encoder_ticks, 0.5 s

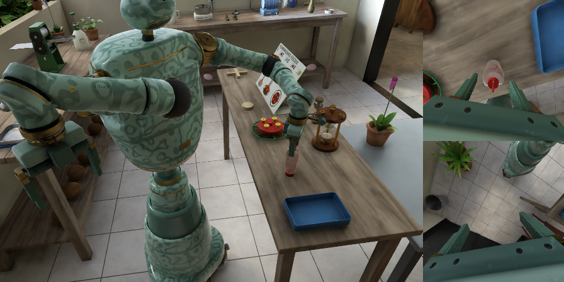R joints 102 -14 65 112 13 145 19, 307 -453 446, 0 0 -100, 0 100 0, 110. L joints 58 54 -67 101 -144 106 24, 441 304 141, 0 0 -100, 26 -97 0, 67. Torso joints 438. Base. Camera 813 -573 845, -55 60 -58, 76 65 -5
3212,1884,2786,3326,2191,3694,2263,110,2706,2668,1289,3200,406,3256,2324,67,438,0,0,2048

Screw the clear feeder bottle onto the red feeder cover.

3212,1884,2786,3326,2191,3694,2263,110,2657,2645,1285,3156,396,3192,2335,67,439,0,0,2048
